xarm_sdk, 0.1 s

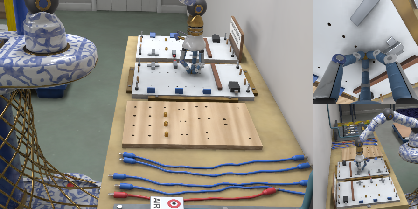R 592 121 31, 0 -1 -100, 97 26 0, 6, tips 0 -12 145, 9 5 145, -9 5 145. Base. Camera 427 -1410 681, 2 88 -47, 100 -1 2
arm.set_servo_cartesian([591.8, 120.5, 31.3, -179.7, 0.2, 104.8])
arm.set_gripper_position(35)
arm.move_thumb(0.0, -11.6, 145.2)
arm.move_index(9.4, 5.0, 145.0)
arm.move_middle(-9.4, 4.6, 145.1)
base.move(0.0, 0.0, 0.0)

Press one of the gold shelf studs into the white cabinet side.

arm.set_servo_cartesian([591.6, 120.5, 32.4, -179.6, 0.2, 104.8])
arm.set_gripper_position(42)
arm.move_thumb(0.0, -12.6, 144.7)
arm.move_index(10.5, 5.7, 145.0)
arm.move_middle(-10.4, 5.2, 145.1)
base.move(0.3, 0.0, 0.0)
